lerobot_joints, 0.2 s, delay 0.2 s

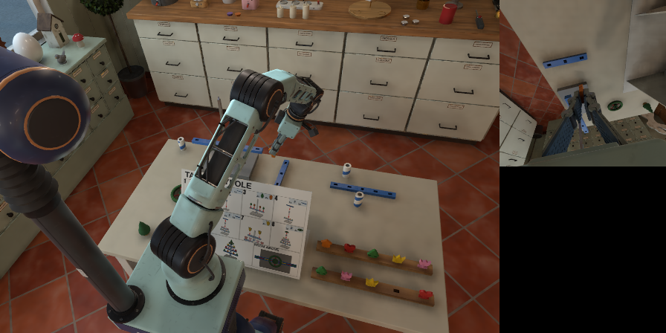R joints 23 47 9 81 19 61 63, 586 -59 189, 0 40 -92, -100 -1 0, 7. Torso joints 372. Base. Camera -293 -303 1065, 64 25 -72, 29 -95 -8
{"j1.pos": 22.7, "j2.pos": 46.7, "j3.pos": 8.7, "j4.pos": 80.9, "j5.pos": 18.8, "j6.pos": 61.2, "j7.pos": 62.7, "grip.pos": 5, "t1.pos": 371.6, "forward.pos": 0.0, "left.pos": 0.0, "turn_left.pos": 0.0}

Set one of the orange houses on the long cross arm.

{"j1.pos": 22.7, "j2.pos": 46.8, "j3.pos": 8.7, "j4.pos": 80.8, "j5.pos": 18.8, "j6.pos": 61.3, "j7.pos": 62.7, "grip.pos": 0, "t1.pos": 371.6, "forward.pos": -0.9, "left.pos": 58.4, "turn_left.pos": 0.0}
